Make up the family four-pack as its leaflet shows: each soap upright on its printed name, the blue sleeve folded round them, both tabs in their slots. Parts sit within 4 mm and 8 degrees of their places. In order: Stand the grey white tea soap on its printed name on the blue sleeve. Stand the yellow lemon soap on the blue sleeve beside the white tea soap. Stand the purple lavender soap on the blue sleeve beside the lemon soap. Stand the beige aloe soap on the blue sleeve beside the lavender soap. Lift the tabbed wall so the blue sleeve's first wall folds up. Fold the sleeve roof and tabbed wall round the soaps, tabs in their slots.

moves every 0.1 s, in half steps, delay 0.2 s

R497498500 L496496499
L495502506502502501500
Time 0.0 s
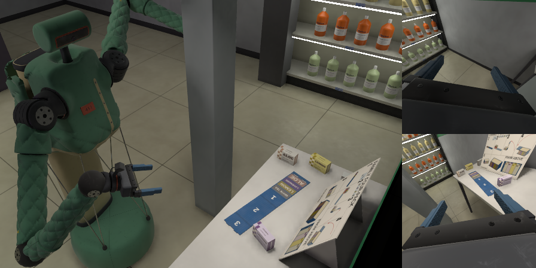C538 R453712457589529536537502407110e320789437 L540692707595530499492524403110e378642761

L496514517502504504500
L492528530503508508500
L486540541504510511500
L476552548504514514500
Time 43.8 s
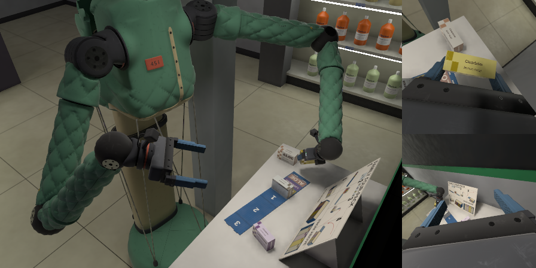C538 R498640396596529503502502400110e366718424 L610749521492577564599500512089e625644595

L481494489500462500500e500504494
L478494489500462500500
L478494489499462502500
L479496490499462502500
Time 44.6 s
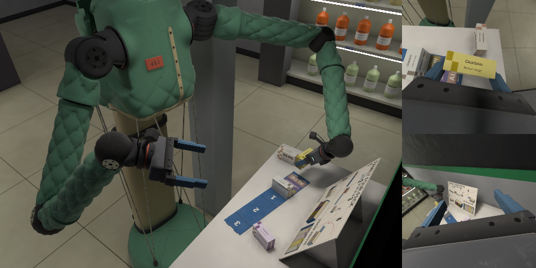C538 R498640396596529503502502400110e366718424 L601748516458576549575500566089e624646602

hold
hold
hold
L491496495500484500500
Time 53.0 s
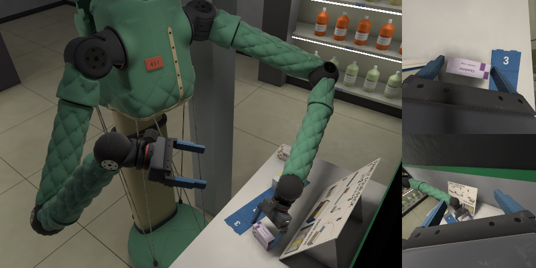C538 R497640396596529503502502400110e366718424 L545764431462590479451500587109e614663548

L494512500
hold
hold
L500498503500500500468
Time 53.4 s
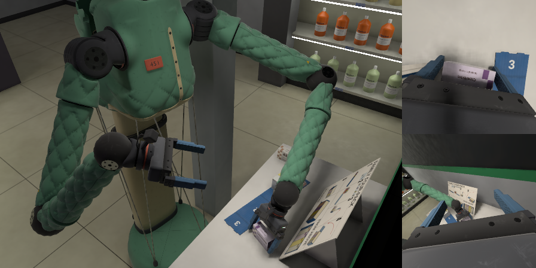C538 R497640396596529503502502400110e366718424 L544768430462590479451500587109e613665547

hold
hold
hold
hold
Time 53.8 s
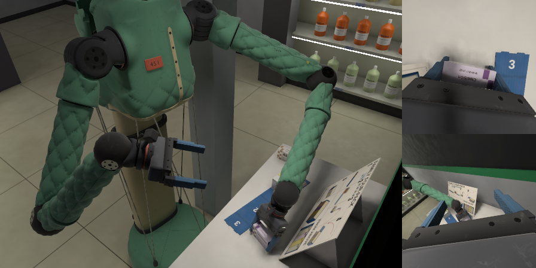C538 R497640396596529503502502400110e366718424 L544768430462590479451500587089e613665546

hold
L503474505
L508452509499502502500
L515434516499510502500
L520430526500518500500e517464514
L521444534500528500500e514470512
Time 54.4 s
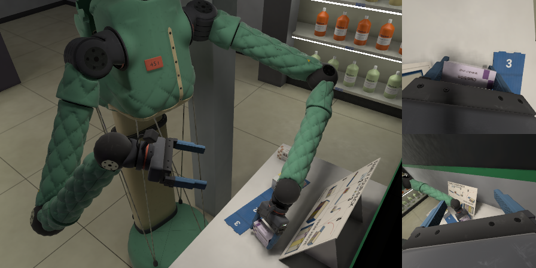C538 R497640396596529503502502400110e366718424 L545763431461590479452500588089e615661550

L520466538500534500500e509482511
L518480540500538500500e505492507
L520484538500538500500e503492503
L520488538502538501500
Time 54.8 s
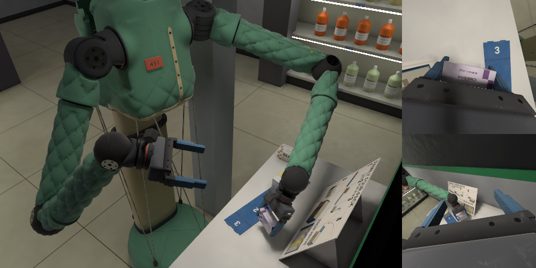C538 R497640396596529503502502400110e366718424 L549753437459590485468501595089e618656553

L520488541500538500500
L518486540500538500500
L520486538501538498500
L520488538501538498500
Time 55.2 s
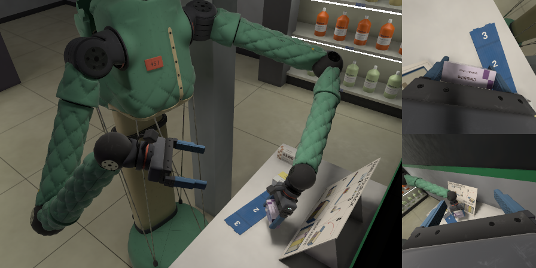C538 R497640396596529503502502400110e366718424 L554751446456590499499501600089e620653557

L520490538500538500500
L521492540500538500500e503488497
L522492538500536500500
L521490540500538500500
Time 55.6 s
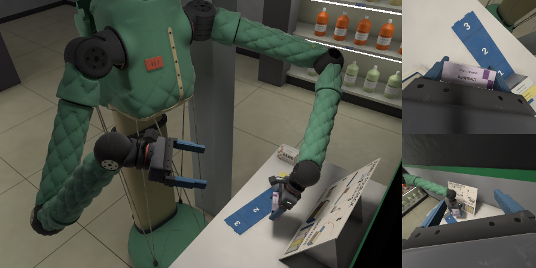C538 R497640396596529503502502400110e366718424 L558749452457590510524501597089e620651558

L521492540501538498500
L522492538501538498500
L522494538500538500500
L522494538500538500500
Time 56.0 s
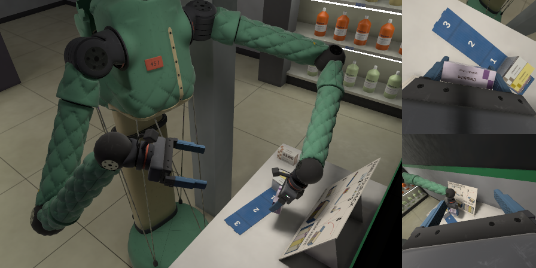C538 R497640396596529503502502400110e366718424 L563748461463590522552501585089e622648559

L521494537500538500500e501488490
L524494537501538498500
L524494537501538498500
L522496538500538500500
